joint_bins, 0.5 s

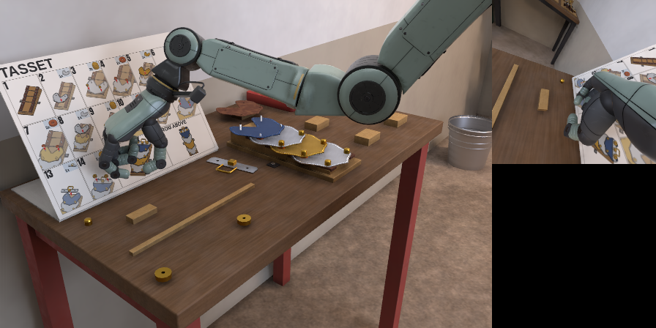R joints -30 28 76 24 -76 -41, 588 406 850, 0 -1 -100, 32 95 -1, 12, tips 22 34 129, 23 78 131, 8 53 89, -14 48 80. Torso joints 660. Base. Camera -190 783 1277, 69 -58 -43, -65 -76 -1

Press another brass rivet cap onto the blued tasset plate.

109 164 59 142 147 91 27 128 128 128 128 128 128 128 128 128 128 128 128 128 128 128 128
